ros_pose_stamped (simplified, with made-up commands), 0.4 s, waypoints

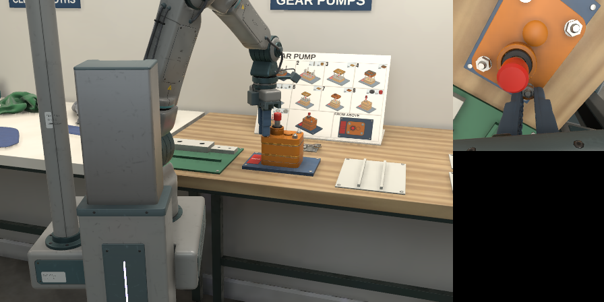R 317 -288 102, 0 0 -100, -93 -36 0, 12. Camera -1068 -212 492, 95 2 -31, 2 -100 -1
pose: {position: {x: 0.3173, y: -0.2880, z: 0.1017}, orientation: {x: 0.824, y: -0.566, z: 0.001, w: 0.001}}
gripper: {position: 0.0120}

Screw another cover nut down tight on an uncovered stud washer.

pose: {position: {x: 0.3233, y: -0.2901, z: 0.1017}, orientation: {x: 0.528, y: -0.849, z: 0.001, w: 0.000}}
gripper: {position: 0.0000}
